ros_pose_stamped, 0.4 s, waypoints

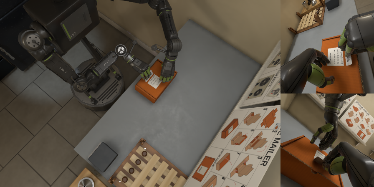R 484 129 901, 53 4 -85, 84 11 53, 0, tips 15 39 124, 21 49 125, 4 49 125, -13 48 122, -28 49 109. L 549 186 908, -13 10 -99, -52 84 15, 42, tips 15 -19 124, 21 -75 125, 4 -77 127, -12 -76 122, -27 -78 109. Base. Camera 744 -291 1982, -19 26 -95, 75 66 3
right_pose: {position: {x: 0.4844, y: 0.1287, z: 0.9006}, orientation: {x: 0.639, y: 0.718, z: 0.199, w: 0.193}}
right_gripper: {position: 0.0000}
right_thumb: {thumb_x: 0.0148, thumb_y: 0.0385, thumb_z: 0.1244}
right_index: {index_x: 0.0211, index_y: 0.0494, index_z: 0.1254}
right_middle: {middle_x: 0.0035, middle_y: 0.0494, middle_z: 0.1253}
right_ring: {ring_x: -0.0127, ring_y: 0.0484, ring_z: 0.1223}
right_little: {little_x: -0.0277, little_y: 0.0493, little_z: 0.1092}
left_pose: {position: {x: 0.5489, y: 0.1857, z: 0.9080}, orientation: {x: 0.277, y: -0.957, z: -0.067, w: 0.047}}
left_gripper: {position: 0.0420}
left_thumb: {thumb_x: 0.0151, thumb_y: -0.0187, thumb_z: 0.1245}
left_index: {index_x: 0.0210, index_y: -0.0749, index_z: 0.1254}
left_middle: {middle_x: 0.0040, middle_y: -0.0766, middle_z: 0.1267}
left_ring: {ring_x: -0.0121, ring_y: -0.0758, ring_z: 0.1219}
left_little: {little_x: -0.0272, little_y: -0.0782, little_z: 0.1095}
base: {forward: 0.0000, left: 0.0000, turn_left: 0.000}

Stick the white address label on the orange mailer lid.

right_pose: {position: {x: 0.4846, y: 0.1292, z: 0.8999}, orientation: {x: 0.639, y: 0.718, z: 0.199, w: 0.193}}
right_gripper: {position: 0.0002}
right_thumb: {thumb_x: 0.0159, thumb_y: 0.0512, thumb_z: 0.1200}
right_index: {index_x: 0.0204, index_y: 0.0430, index_z: 0.1232}
right_middle: {middle_x: 0.0039, middle_y: 0.0467, middle_z: 0.1240}
right_ring: {ring_x: -0.0120, ring_y: 0.0459, ring_z: 0.1209}
right_little: {little_x: -0.0278, little_y: 0.0495, little_z: 0.1092}
left_pose: {position: {x: 0.5399, y: 0.2195, z: 0.8866}, orientation: {x: 0.272, y: -0.959, z: -0.067, w: 0.047}}
left_thumb: {thumb_x: 0.0144, thumb_y: -0.0183, thumb_z: 0.1245}
left_index: {index_x: 0.0210, index_y: -0.0750, index_z: 0.1254}
left_middle: {middle_x: 0.0039, middle_y: -0.0756, middle_z: 0.1259}
left_ring: {ring_x: -0.0121, ring_y: -0.0757, ring_z: 0.1219}
left_little: {little_x: -0.0273, little_y: -0.0781, little_z: 0.1095}
